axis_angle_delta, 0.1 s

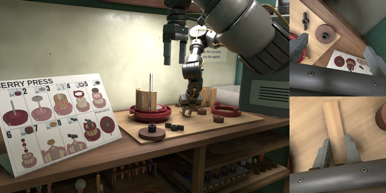R 472 -274 829, 33 -38 -86, -75 -66 0, 27. L 363 134 1132, 0 0 -100, 0 100 0, 110. Base. Camera 14 876 1169, 53 -83 -20, -84 -54 2

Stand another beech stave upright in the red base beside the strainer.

right position: 0.0 0.0 0.4; rotation: 0.83 0.56 -0.04 0.3; gripper: 0.0
left position: 0.0 0.0 0.0
base: 0.0 0.0 0.0
